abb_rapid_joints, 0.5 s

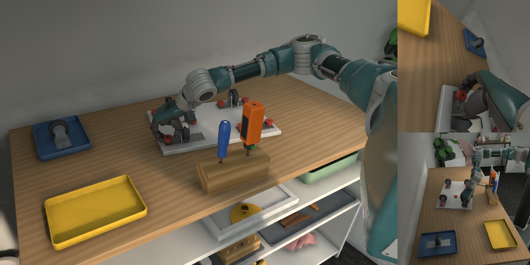R joints 86 59 -99 101 54 -53 36, 604 -255 38, 5 -21 -98, 96 27 -1, 24, tips 18 28 124, 25 67 125, 5 67 125, -10 40 61, -21 40 55. Torso joints 616. Base. Camera 232 443 557, 30 -79 -54, -93 -37 3
MoveAbsJ [86.0,59.4,-98.7,100.7,53.9,-52.7,35.8], vmax, fine, tool0;
g_MoveTo 23.6;
Set_thumb [18.0,28.4,123.8];
Set_index [24.8,66.6,125.3];
Set_middle [5.3,67.5,124.9];
Set_ring [-9.7,39.9,61.5];
Set_little [-21.2,39.6,55.5];
Set_torso [615.8];
Set_base [0.0,0.0,0.0];

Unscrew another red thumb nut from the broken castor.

MoveAbsJ [85.5,46.0,-97.1,94.1,48.0,-87.1,82.4], vmax, fine, tool0;
g_MoveTo 29.4;
Set_thumb [17.6,25.4,124.0];
Set_index [24.9,69.2,125.5];
Set_middle [5.3,70.2,125.0];
Set_ring [-9.7,39.9,62.5];
Set_little [-20.8,39.6,55.9];
Set_torso [612.7];
